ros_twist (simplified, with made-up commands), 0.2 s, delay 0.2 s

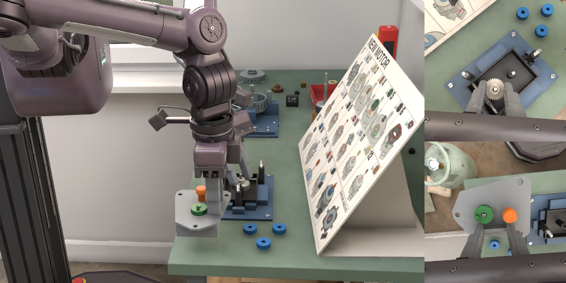R 366 -406 87, 0 0 -100, 13 99 0, 35. L 417 -233 36, 29 -38 -88, -80 -61 0, 27. Base. Camera 363 -1192 571, 0 90 -43, 100 -2 -4

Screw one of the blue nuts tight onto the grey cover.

right_twist: {linear: {x: -0.002, y: -0.001, z: 0.006}, angular: {x: 0.00, y: 0.00, z: 0.00}}
right_gripper: {position: 0.000}
left_twist: {linear: {x: 0.001, y: 0.004, z: 0.145}, angular: {x: 0.00, y: 0.00, z: 0.02}}
left_gripper: {position: 0.027}
cmd_vel: {linear: {x: 0.000, y: 0.000}, angular: {z: 0.00}}
